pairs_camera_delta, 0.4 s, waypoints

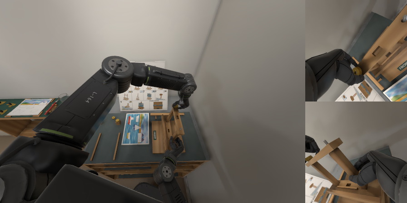R 126 211 585, -9 -54 84, 98 11 18, 15, tips 13 23 104, 17 50 106, 4 51 105, -11 51 102, -23 46 92. L 144 33 619, -51 38 77, -85 -34 -40, 17, tips 14 -20 104, 12 -61 105, 5 -38 53, -9 -36 47, -18 -35 43. Base. Head 17 46. Camera 723, 0 -69 -72

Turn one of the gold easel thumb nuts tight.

R: position x=+0 y=+0 z=+0 rotation rx=+0.0 ry=+0.3 rz=+0.4 grip=-14 thumb thumb_x=+2 thumb_y=+23 thumb_z=-9 index index_x=+0 index_y=-14 index_z=-6 middle middle_x=-1 middle_y=-6 middle_z=-2 ring ring_x=+1 ring_y=-4 ring_z=-1 little little_x=+0 little_y=+0 little_z=+0 | L: position x=+2 y=-8 z=-14 rotation rx=+11.7 ry=+6.2 rz=+0.1 grip=+15 thumb thumb_x=-1 thumb_y=+10 thumb_z=-1 index index_x=+0 index_y=-9 index_z=+0 middle middle_x=+0 middle_y=+0 middle_z=+5 ring ring_x=+0 ring_y=+1 ring_z=+5 little little_x=+0 little_y=+2 little_z=+4 | base forward=+0 left=+0 turn_left=+0.0
